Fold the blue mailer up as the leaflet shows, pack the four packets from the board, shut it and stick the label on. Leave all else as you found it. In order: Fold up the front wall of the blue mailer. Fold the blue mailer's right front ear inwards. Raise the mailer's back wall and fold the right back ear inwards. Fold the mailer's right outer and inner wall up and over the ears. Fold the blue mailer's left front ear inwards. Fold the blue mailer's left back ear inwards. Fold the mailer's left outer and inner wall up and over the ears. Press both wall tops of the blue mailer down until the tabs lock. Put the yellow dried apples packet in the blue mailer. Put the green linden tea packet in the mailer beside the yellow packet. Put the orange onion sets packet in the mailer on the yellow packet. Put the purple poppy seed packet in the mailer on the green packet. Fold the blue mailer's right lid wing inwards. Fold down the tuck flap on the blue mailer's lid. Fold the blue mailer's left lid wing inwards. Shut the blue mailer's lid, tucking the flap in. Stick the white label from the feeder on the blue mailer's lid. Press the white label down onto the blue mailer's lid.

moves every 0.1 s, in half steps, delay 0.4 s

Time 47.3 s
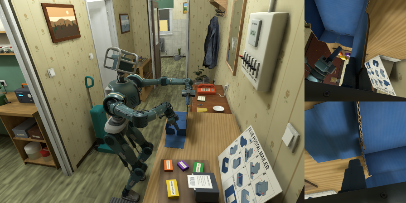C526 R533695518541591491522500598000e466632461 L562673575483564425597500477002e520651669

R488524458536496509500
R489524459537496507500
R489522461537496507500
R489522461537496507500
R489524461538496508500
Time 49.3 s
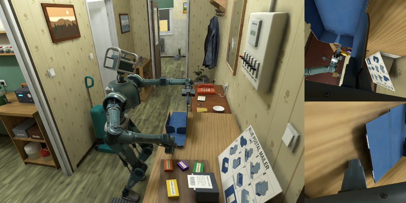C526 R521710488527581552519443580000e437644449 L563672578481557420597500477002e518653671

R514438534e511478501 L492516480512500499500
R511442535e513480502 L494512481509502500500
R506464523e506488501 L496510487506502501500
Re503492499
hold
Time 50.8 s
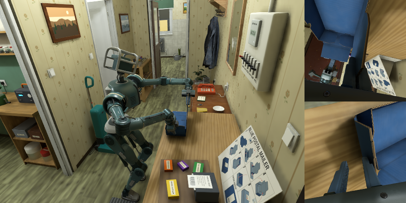C526 R528689517523593529521466592041e455632455 L562673575483564425597500478002e520651669

R511542537471502499500e564488559
R508550515476500495500e541504539
R505548498484500483500
R506544492488500471500
R506546483489500468500
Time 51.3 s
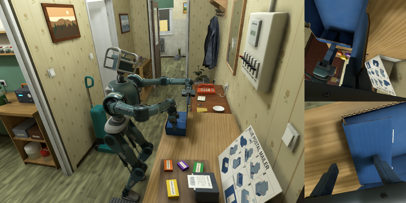C526 R532697532521598499522496597069e478625472 L562673575482564425597500477002e520651669

R509536482490500466500
R509522482491500464500
R508520484492500467500
R505514489495500479500
R503506495
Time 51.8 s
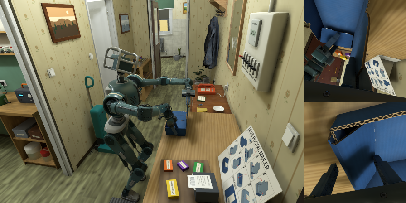C526 R534705529548587489522500598070e479629473 L562673575482564425597500477002e520651669

hold
hold
R502502496500500500460
R502502496498500499460
R501502498497502501460
R501500498499502502460
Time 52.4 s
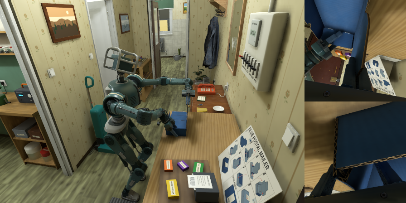C526 R535707528559580487522499598070e479633472 L562673575483564425597500478002e520651669

R499500497500500500460
R500500496500500500461
Re500494500
hold
hold
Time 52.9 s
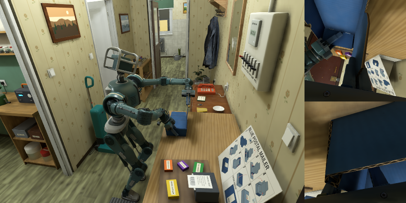C526 R535707529559580488521499598030e479633472 L562673574482563424598501478002e520651669

R502500501498502499500
hold
hold
hold
L499508502502500501514
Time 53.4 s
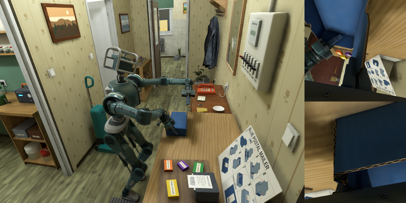C526 R534708528558580488521499598009e479632471 L562673575482563425597501478002e520651669

R504506502 L502504501
R502512501 L504494504
L514468534
L523448565e495472522
L521450569500502500500e492472525
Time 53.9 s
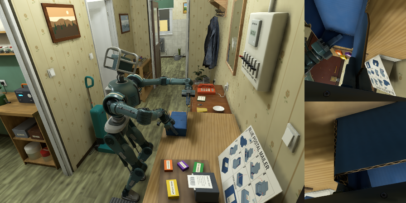C526 R535708528558580487522500598008e479633472 L562673575482564425598501478010e520651669

L509466558e489480526
L483494552
L456520552
L437540553504496500500
R498510499 L429548551509494500500
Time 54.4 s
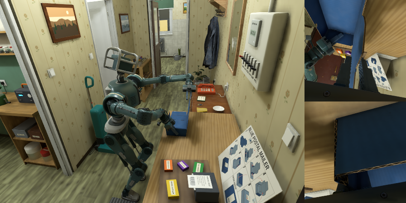C526 R535708528559580487522500597008e479633472 L566663589482564425597501477016e518645674

L427548537518488500500
L432546524530484499500
L441542510534482499500
L446540504533480501500
L450538502531480500500
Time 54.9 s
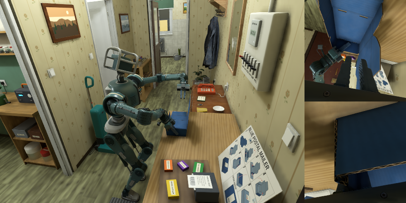C526 R535708528559580487522500597008e479633472 L551671601485568428598502481016e504648692

L452536502531480500500
L450536502533480501500e511488492
L450536502534480499500
L450536502534480499500
L453540501533478501500
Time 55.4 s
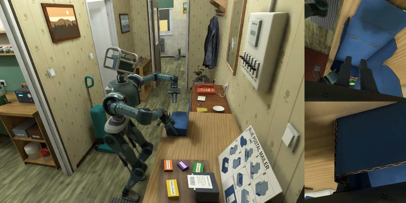C526 R535708528559580487522500597008e479633472 L534683604498588452600503503016e500645696

L459552497532478498500
L468568493530478497500
L488586485525480495500e541530445
L504592479517484493500e533536443
L507558486509490496500
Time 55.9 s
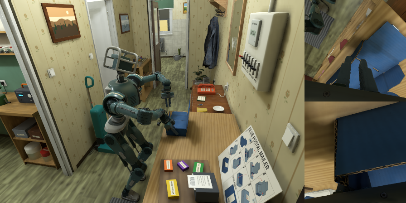C526 R535708528559580487522500597008e479633472 L522693604506598479598499521016e508645688

hold
hold
L502500501
L507500499500498500484
L533500501499486502500
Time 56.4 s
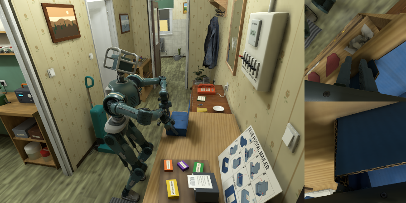C526 R535708528559580487522500597008e479633472 L520711600512599497593490534016e515652677

L560500501498476504500
L570500491499472506500
L565500474497474510500
L552498459492474512500
L539500450487474513500
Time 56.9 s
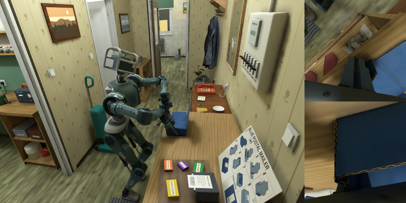C526 R535708528559580486523500597008e479633472 L527711601511599497590491543000e515652677

L524500445481476515500
L507500443478478516500
L488500444477476515500e502514487
L475500447478476513500e499510497
L464500457481478511500e496516498
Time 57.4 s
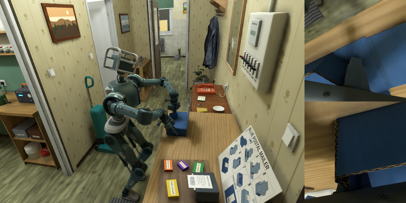C526 R535708528559580486524500597008e479633472 L539711590500599489577507564000e519654668

L459500466487482509500
L473500482493488505500
L492500494
hold
hold
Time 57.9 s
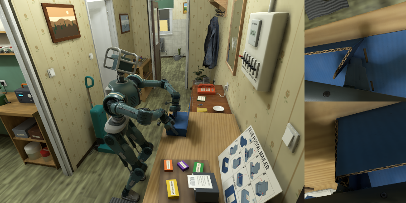C526 R535708528559580486523500597008e479633472 L532711577493595471560527575000e519658667

L500500500
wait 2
L530498520496502498500
L559494539495502497500
L560492541487492503500
L549490536478480507500
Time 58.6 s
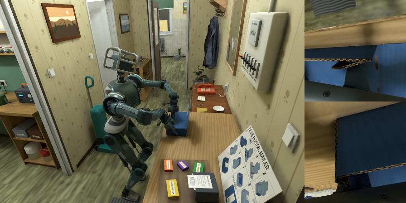C526 R535708528559580486523500597008e479633472 L531711576493595470558529576000e519659667

L545488534476474508500
L545486534476472508500
L545488534477474511500
L547490535477476511500
L551490537474476511500
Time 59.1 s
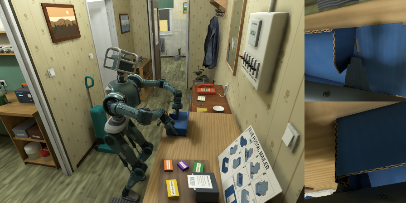C526 R535708528559580486523500597008e479633472 L545708587495589455549541577000e513659678

L553492541471478512500
L556494540473480513500
L560494533476484512500e496510500
L569496515483490507500e517508475
L570502491492494503500e532508455
